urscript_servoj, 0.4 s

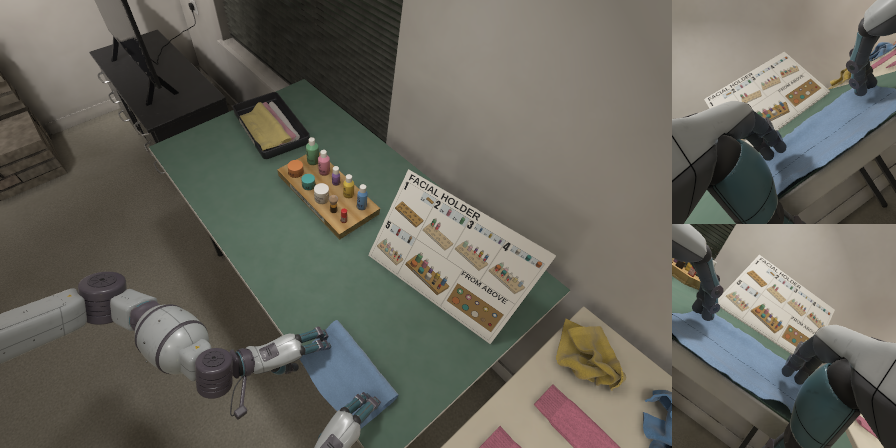R joints 58 49 -18 109 30 -44 25, 855 -342 6, 54 8 -84, 83 14 55, 92, tips 21 2 153, 30 114 155, 5 114 155. L joints 94 18 -70 100 -2 -71 68, 859 -147 5, 54 -10 -84, -82 16 -55, 91, tips 21 -2 153, 30 -113 154, 6 -114 155. Torso joints 278. Base. Camera 698 -482 1054, 37 48 -80, 79 -62 -1
servoj([1.0192, 0.8475, -0.3055, 1.8990, 0.5278, -0.7606, 0.4335]) # right
rq_move(57) # right
set_thumb([0.021, 0.002, 0.153]) # right
set_index([0.030, 0.114, 0.155]) # right
set_middle([0.005, 0.114, 0.155]) # right
servoj([1.6418, 0.3061, -1.2299, 1.7533, -0.0431, -1.2328, 1.1801]) # left
rq_move(59) # left
set_thumb([0.021, -0.002, 0.153]) # left
set_index([0.030, -0.113, 0.154]) # left
set_middle([0.006, -0.114, 0.155]) # left
set_torso([0.278])
set_base([0.000, 0.000, 0.0000])

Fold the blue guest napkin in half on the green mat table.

servoj([0.9630, 0.8722, -0.2701, 1.9631, 0.5166, -0.7725, 0.4636]) # right
set_thumb([0.021, 0.001, 0.154]) # right
servoj([1.6327, 0.3200, -1.2428, 1.8206, -0.0536, -1.2856, 1.1918]) # left
rq_move(60) # left
set_index([0.030, -0.114, 0.154]) # left
set_base([0.000, 0.000, 0.0001])
